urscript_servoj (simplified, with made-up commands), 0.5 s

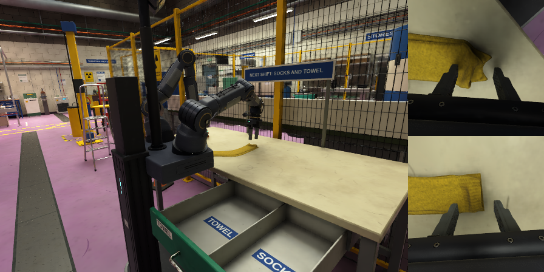R joints -9 78 13 39 -32 78 111, 630 -51 884, -12 -1 -99, 99 7 -12, 56. L joints -36 48 -21 136 -6 -1 67, 302 90 849, 7 -10 -99, -63 77 -12, 56. Torso joints 567. Base. Camera -467 -935 1249, 60 77 -24, 78 -62 -5
right: servoj([-0.1591, 1.3583, 0.2283, 0.6765, -0.5553, 1.3684, 1.9360])
right: rq_move(124)
left: servoj([-0.6331, 0.8377, -0.3608, 2.3724, -0.1122, -0.0107, 1.1703])
left: rq_move(125)
set_torso([0.567])
set_base([0.000, 0.000, 0.0000])

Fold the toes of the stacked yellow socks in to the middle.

right: servoj([-0.1591, 1.3590, 0.2282, 0.6744, -0.5553, 1.3697, 1.9353])
left: servoj([-0.6231, 0.9058, -0.3511, 2.3456, -0.1045, -0.0574, 1.1674])
left: rq_move(190)
set_base([0.000, 0.000, -0.0001])
